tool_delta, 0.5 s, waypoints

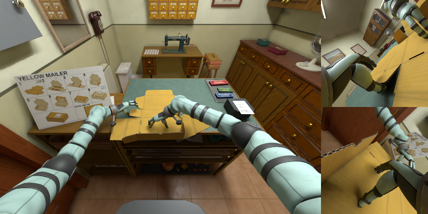R -12 553 403, -3 100 0, -100 -3 2, 81, tips 13 -11 103, 18 89 104, 3 88 105. L -174 534 522, 47 79 39, -61 61 -51, 53, tips 13 -6 104, 18 -72 106, 3 -72 105. Base. Head 0 40. Camera 566, 0 70 72, 100 0 0

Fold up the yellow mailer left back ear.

R501499511504501499499t500500500i500500500m502503501 L506498499497501513494t500501500i500507500m500508500 B500500500 E501500
